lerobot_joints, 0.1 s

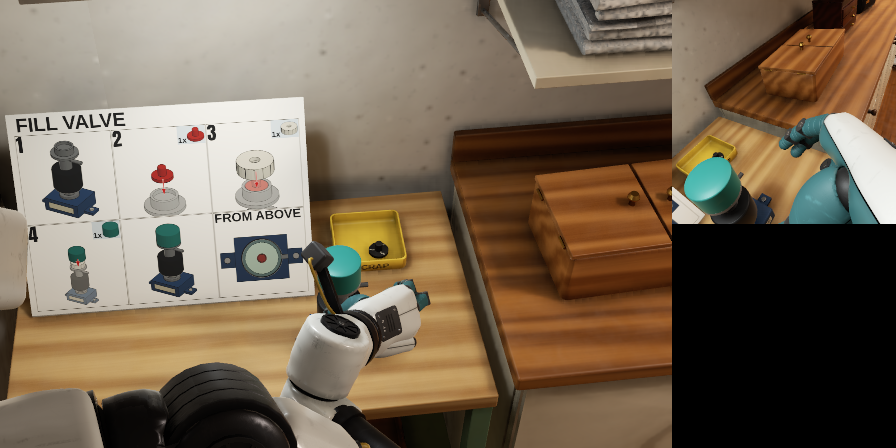R joints -31 45 126 -18 -72 142, 365 -438 198, 71 0 -70, 0 -100 0, 80, tips 15 -1 124, 24 94 125, 6 94 125, -10 41 66, -21 39 60. Torso joints 459. Base. Camera -410 -112 1187, 66 -24 -71, -34 -94 0
{"j1.pos": -31.4, "j2.pos": 45.1, "j3.pos": 125.9, "j4.pos": -18.1, "j5.pos": -72.1, "j6.pos": 142.0, "grip.pos": 83, "thumb_x.pos": 15.5, "thumb_y.pos": -0.6, "thumb_z.pos": 124.2, "index_x.pos": 23.8, "index_y.pos": 94.2, "index_z.pos": 125.4, "middle_x.pos": 6.2, "middle_y.pos": 94.4, "middle_z.pos": 125.2, "ring_x.pos": -10.1, "ring_y.pos": 40.5, "ring_z.pos": 65.7, "little_x.pos": -21.1, "little_y.pos": 39.1, "little_z.pos": 59.6, "t1.pos": 459.1, "forward.pos": 0.0, "left.pos": 0.0, "turn_left.pos": 0.0}

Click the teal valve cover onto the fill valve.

{"done": true}
